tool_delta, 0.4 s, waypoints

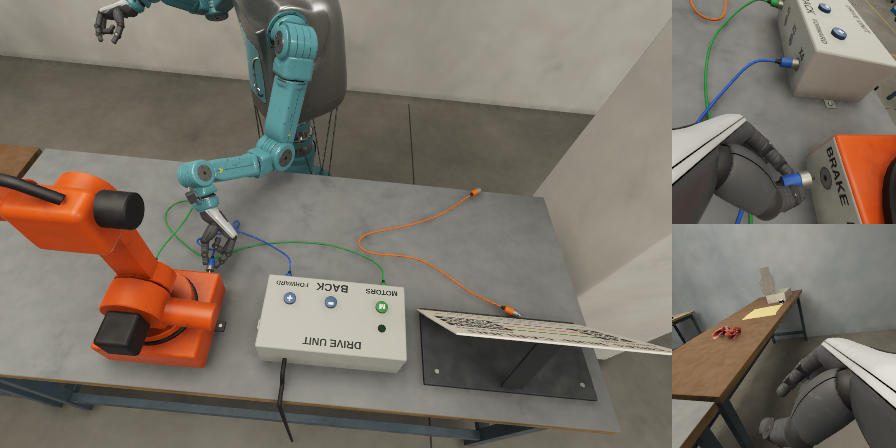R -718 681 1208, -12 58 -81, -99 0 15, 17, tips 15 25 124, 15 69 126, 7 43 74. L -265 833 462, -31 57 -76, -87 -50 -2, 4, tips 16 -34 124, 16 -60 125, 7 -45 63. Base. Camera 886, 5 81 58, 100 -6 0

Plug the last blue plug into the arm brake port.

R500500500 L504500502493496506496t500489496i502512496m500500500 B500500500
